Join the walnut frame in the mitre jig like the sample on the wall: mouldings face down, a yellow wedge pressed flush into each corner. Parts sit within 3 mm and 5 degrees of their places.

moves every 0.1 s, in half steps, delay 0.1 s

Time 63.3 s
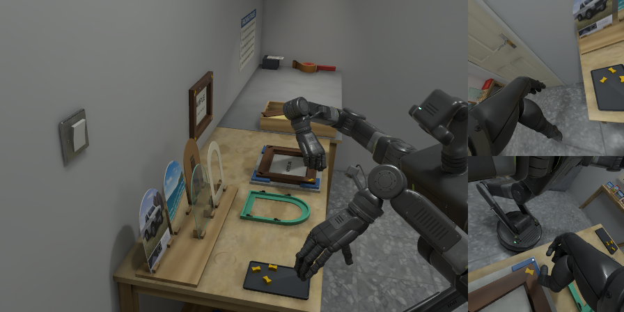C525 R576674597507598516543512410012t517528607i517566608m507544574r490540566l479539559e618650651 L553650438500600500596500527096t515512623i521394624m504394625r487393622l472396602e630634395

R456492377497542508500e434482474
R454498377497542508500e434478472
R452498377495542508500e432476467
R449500375495542508500
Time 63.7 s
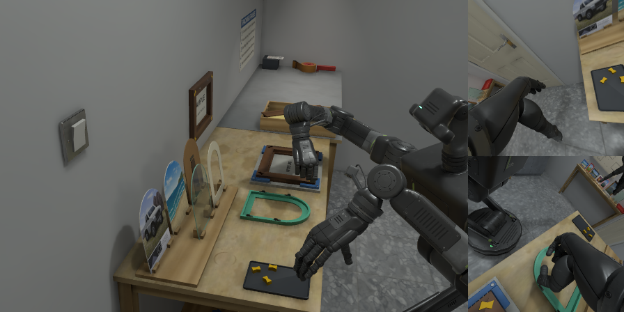C525 R567672572506599513515512402012t517528607i517566608m507544574r490540566l479539559e605646646 L553649438500600500596500527096t515512623i521394624m504394625r487393622l472396602e630633395

R449500375497538508500
R449500375497532508500
R452500379494526506500
R452500379494520506500e425472423
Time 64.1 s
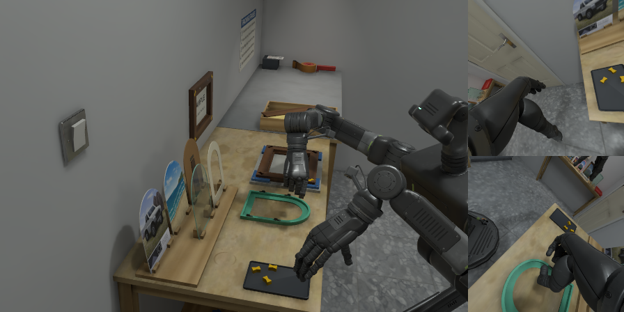C525 R557672547505599510490510401012t517528607i517566608m507544574r490540566l479539559e589642635 L553650438500600500596500527096t515512623i521394624m504394625r487393622l472396602e630634395

R450500377494516506500
R447498375494512506500
R447500375494508504500
R450502377494508504500
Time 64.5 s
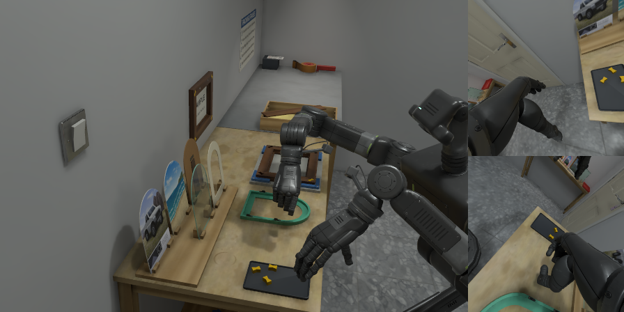C525 R546672522503600506480506402012t517528607i517566608m507544574r490540566l479539559e574637618 L553650438500600500596500527096t515512623i521394624m504394625r487393622l472396602e630634395

R450506379492508505500e453490395
R452522385494508504500e461498398
R455542395494506504500e467512404
R467574422496506504500
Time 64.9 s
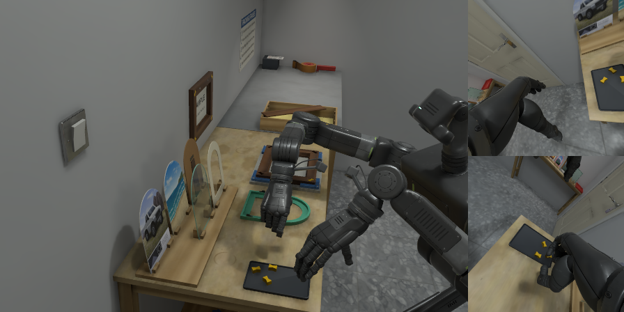C525 R537675498502600502475502403012t517528607i517566608m507544574r490540566l479539559e564635597 L553650438500600500596500527096t515512623i521394624m504394625r487393622l472396602e630633395

R477594453
R489590483
R496570498
R500536502
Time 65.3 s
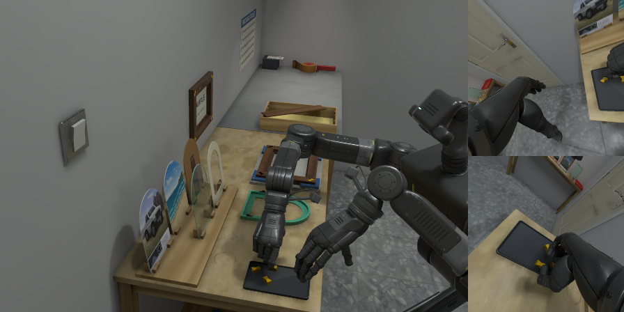C525 R533691488501600501473501404012t517528607i517566608m507544574r490540566l479539559e560643587 L553650437500600500596500527096t515512623i521394624m504394625r487393622l472396602e630633395

hold
hold
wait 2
R500498504
R498498504
